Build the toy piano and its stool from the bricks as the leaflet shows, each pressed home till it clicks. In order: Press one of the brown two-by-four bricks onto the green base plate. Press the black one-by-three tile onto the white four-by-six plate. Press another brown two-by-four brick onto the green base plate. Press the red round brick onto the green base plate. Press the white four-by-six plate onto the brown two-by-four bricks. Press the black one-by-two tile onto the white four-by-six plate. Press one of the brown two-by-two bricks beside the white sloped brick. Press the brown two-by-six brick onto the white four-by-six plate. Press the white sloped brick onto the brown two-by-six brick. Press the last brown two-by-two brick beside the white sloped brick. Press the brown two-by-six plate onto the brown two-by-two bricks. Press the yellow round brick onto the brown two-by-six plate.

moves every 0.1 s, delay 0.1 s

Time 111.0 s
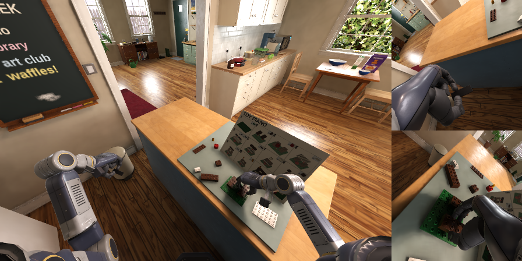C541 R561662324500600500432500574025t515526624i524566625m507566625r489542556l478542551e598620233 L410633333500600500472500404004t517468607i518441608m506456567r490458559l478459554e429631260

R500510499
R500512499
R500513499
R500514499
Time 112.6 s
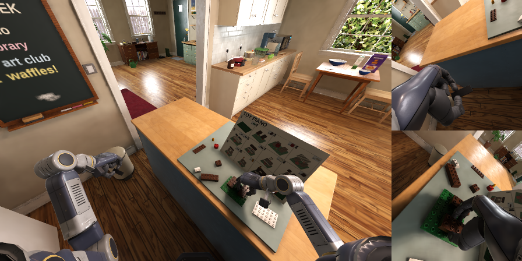C541 R561662324500600500432500573025t515525624i524565625m507566624r489542556l478542551e598621232 L410633333500600500472500404004t517468607i518441608m506456567r490458559l478459554e429631260

Rt503531488i498485495m499486494 L500500499
Rt501511498i499495499m500495499
Rt500499500i500501500m500501500
Rt500498500i500502500m500502500
Rt500498500i500503500m500503500
Rt500497500i500504500m500504500
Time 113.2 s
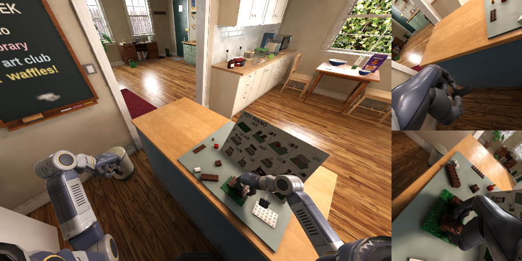C541 R561662324500600500432500573030t515523624i524568625m507568624r489542556l478542551e598621232 L410633333500600500472500404004t517468607i518441608m506456567r490458559l478459554e429631260

Rt500494500i500507500m500507500r500500503l500499504
Rt500496500i500505500m500505500r500499504l500499503
Rt500498500r500498507l501498506
Rt500501500r500499504l501499503
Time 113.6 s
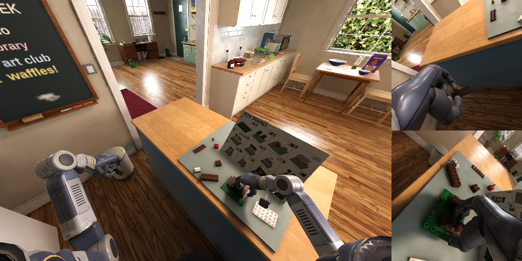C541 R561662324500600500432500573041t514518624i524574625m507574625r490542559l478541554e598621232 L410633333500600500472500404004t517468607i518441608m506456567r490458559l478459554e429631260

R500497499r500500504l500500503
R500487500r500500502l500500502
R499477503t500498500i500503500m500503500r500500502
R495479516500505500500r500500502
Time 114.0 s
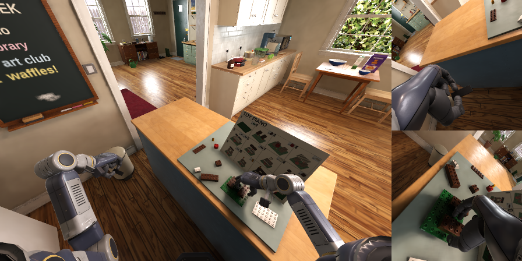C541 R561659324500600500432500573040t515519624i524574625m507574625r490541564l478540558e600620234 L410633333500600500472500404004t517468607i518441608m506456567r490458559l478459554e429631260

R490487529500509500500l501500501
R486494539500511500500r500499501
R485497545501513500500
R485499547501514500500e497495545
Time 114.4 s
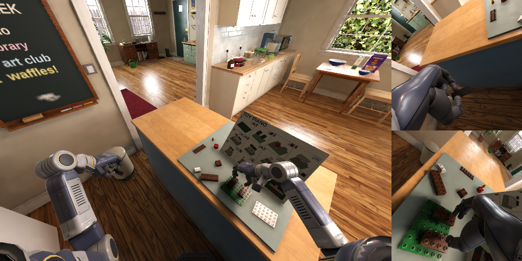C541 R556654338500600499443501582045t514517624i524577625m507577625r490540566l479539559e599620251 L410633333500600500472500404004t517468607i518441608m506456567r490458559l478459554e429631260

R485499546501513500500e496492546
R485499546501513500500e492491546
R484499546501514500500e488489545
R485499547501514499500
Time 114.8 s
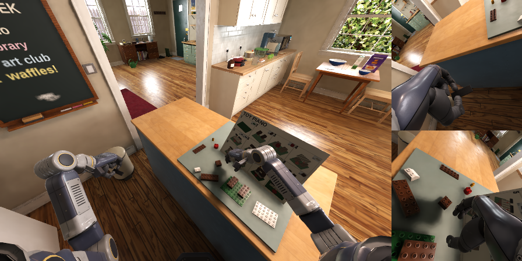C541 R549653359500600499460501592045t514517624i524577625m507577625r490540566l479539559e596615271 L410633333500600500472500404004t517468607i518441608m506456567r490458559l478459554e429631259

R485499547501514499500
R485499547502513500500
R485499546502513500500
R486499546501514500500e472478540
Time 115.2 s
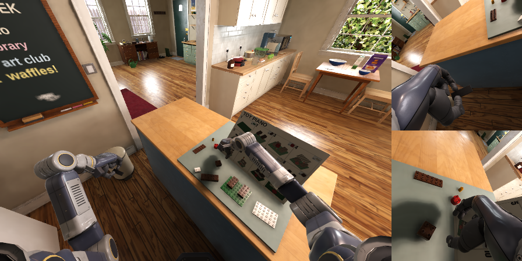C541 R542653380500600499480501598045t514517624i524577625m507577625r490540566l479539559e586609290 L410633333500600500472500404004t517468607i518441608m506456567r490458559l478459554e430631259

R487498544501513499500e469475538
R490498536501510499500
R493499525501508500500
R498499513
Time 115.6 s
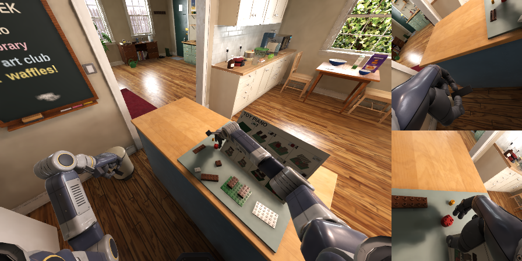C541 R537653398500600499497501600045t514517624i524577625m507577625r490540566l479539559e574599303 L410633332500600500472500404004t517468607i518441608m506456567r490458559l478459554e430631259

hold
hold
hold
hold
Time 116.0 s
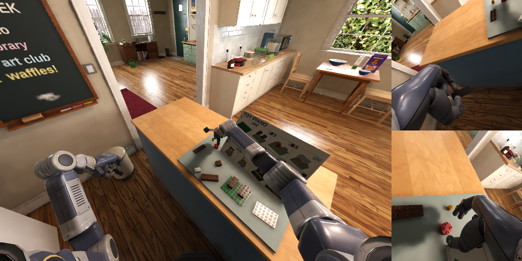C541 R536653400500600499499501600045t514517624i524577625m507577625r490540566l479539559e573599304 L410633332500600500472500404004t517468607i518441608m506456567r490458559l478459554e430631259

hold
R500508499501497500500
R500515499501495500500
R501517499500496500500
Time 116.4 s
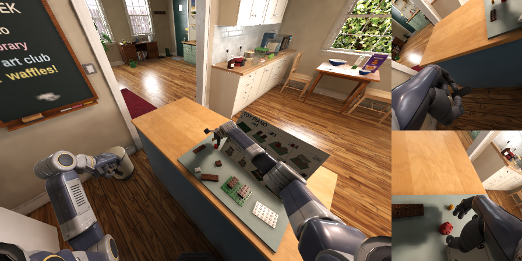C541 R536656400500600500495500600045t514517624i524577625m507577625r490540566l479539559e573600303 L410633332500600500472500404004t517468607i518441608m506456567r490458559l478459554e430631259

R501515500
R500514499
R500512498
R500507498
